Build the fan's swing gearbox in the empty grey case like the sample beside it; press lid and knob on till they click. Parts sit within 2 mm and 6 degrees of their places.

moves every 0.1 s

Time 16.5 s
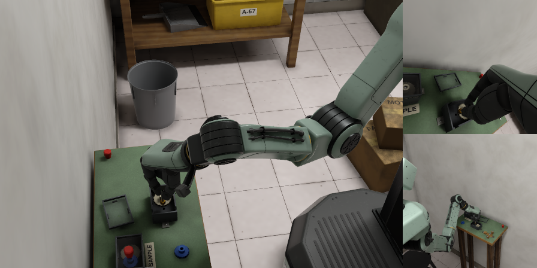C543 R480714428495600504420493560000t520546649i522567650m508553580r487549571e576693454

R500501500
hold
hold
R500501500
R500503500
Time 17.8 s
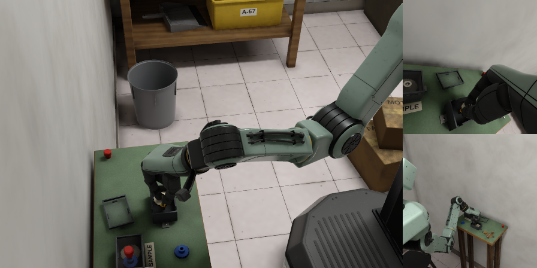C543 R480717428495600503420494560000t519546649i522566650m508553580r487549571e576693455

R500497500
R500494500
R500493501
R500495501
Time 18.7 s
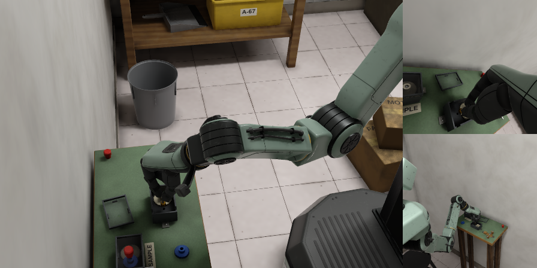C543 R480714428495600502420495560000t519546649i522566650m508553580r487549571e576693455

R500504501
R500505501
R500506500
R501506500
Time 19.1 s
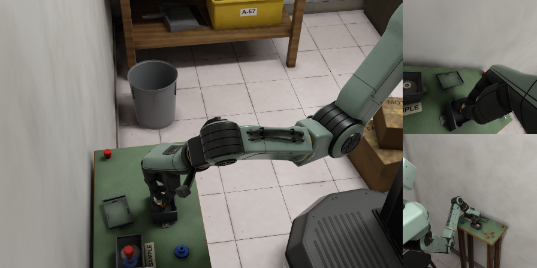C543 R480717428495600501420495560000t519546649i522566650m508553580r487549571e577694456

hold
R500502500
hold
hold
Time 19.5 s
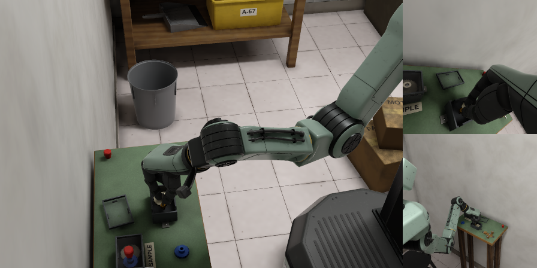C543 R480717428494600501420495560000t519546649i522566650m508553580r487549571e577694456

R500499500
R500496500
R500493500i500497499r500501500
R500493500t502505498m500500501
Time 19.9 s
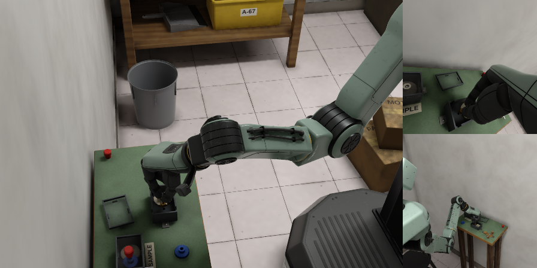C543 R480715428495600501420495560000t519546649i522567650m508553580r487550571e576694456

R500496500r500500501
hold
Rt501504499m500500501
hold
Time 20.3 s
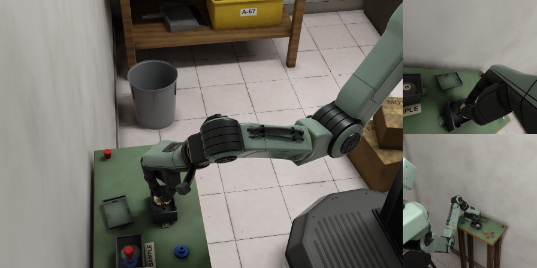C543 R480714428495600501420495560000t520546649i522567650m508553581r487550572e576693455

hold
R501500500499500501500
R502501500499500502500
R502504500
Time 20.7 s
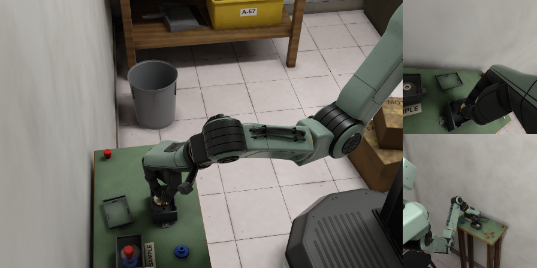C543 R480715428493600500420494560000t520546649i522567650m508553582r487550572e577694456

R501505500500500501500
R500506500
R500505500
R500503500
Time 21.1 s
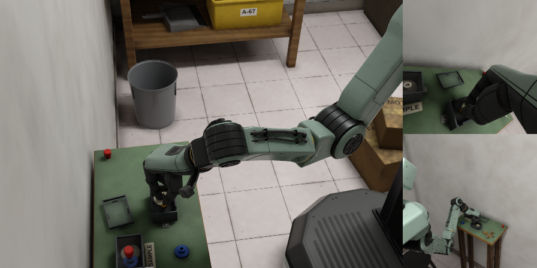C543 R480717428492600500420494560000t520546649i522567650m508553582r487550572e578695456

hold
hold
R499500498504500500500
R499499497508500499500
R500500497506500499500
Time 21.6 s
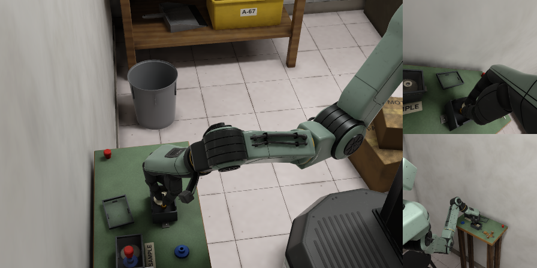C543 R480717427493600506420491559000t520546649i522567650m508553582r487550572e577694455

hold
R500502501t500504499r500500501
R500503501
R500503500
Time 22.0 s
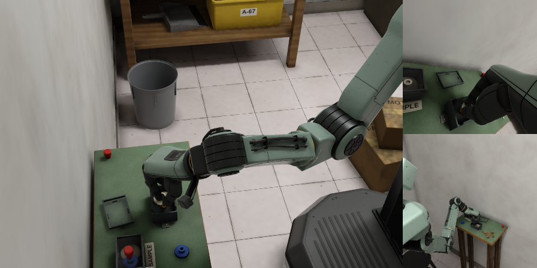C543 R480718427493599507420490559000t520546649i522567650m508553582r487550573e577694454

hold
hold
hold
R500500500t500503499i500497499
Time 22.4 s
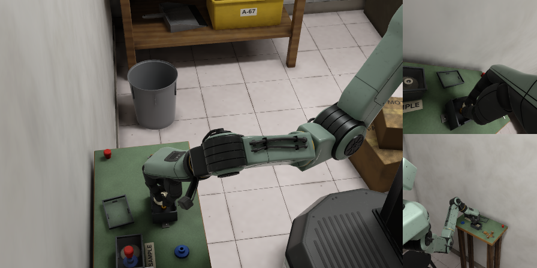C543 R480718427493599507420490559000t520546649i522567650m508553582r487550573e578694454

R500501500t500501500i500499500
Rt500499500i500501500
R500501500
Rt500499500i500501500
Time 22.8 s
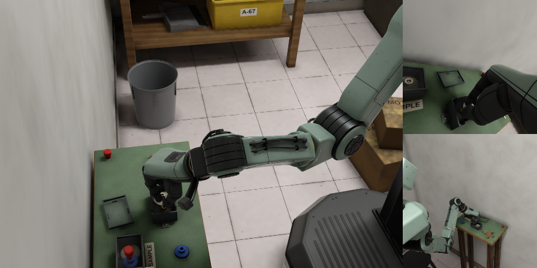C543 R480718427493599507420490559000t520545649i522568650m508553582r487550573e578694454

Rt500499500i500501500
Rt500497500i499503500
R500498500t500493500i499507500m500500502r500499502
R500492500t500492500i499508500m500500503r500499504
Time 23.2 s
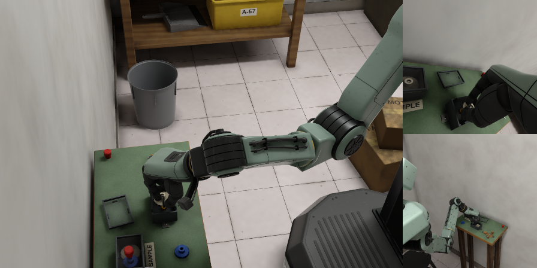C543 R480718427493599507420490559004t519540649i521573650m508553583r487549574e578694454

R500485499i499505500r500499505
R504483492499500500500m500500503
R508485483498500498500i500501500r500500502
R514489469498500497500m500500503r500500501
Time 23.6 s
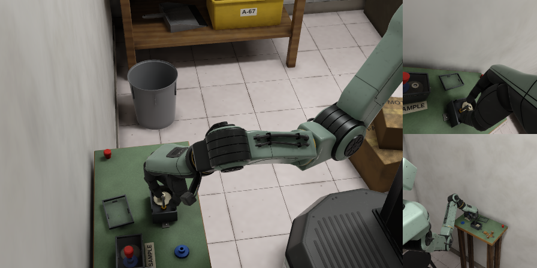C543 R482712423494600506420492559009t519536649i521576650m508553586r487548579e576692452

R519495459497500497500r500500501
R521503456497500497500m499500502
R518507460497500497500
R513511473497500497500
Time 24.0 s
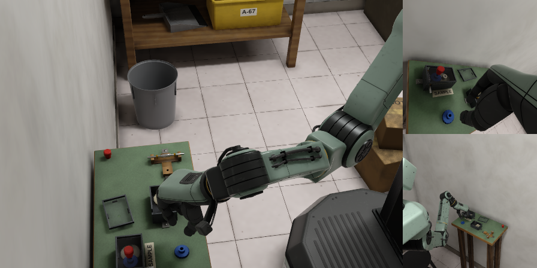C543 R491713404499600501420498560010t519536649i521577650m508553589r487548579e578688443

R507511486m500500501
R502507495499500499500
R500502499
hold
hold
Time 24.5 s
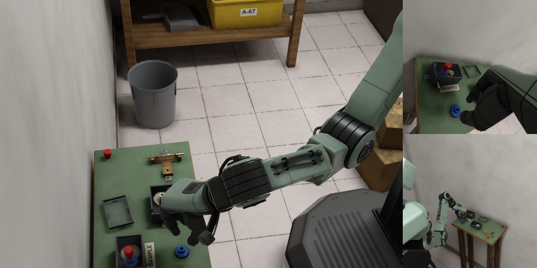C543 R492715401500600500420500560010t519536649i521577650m508553590r487548579e578687442

R498507499
R496513498
R496518499
R498519499
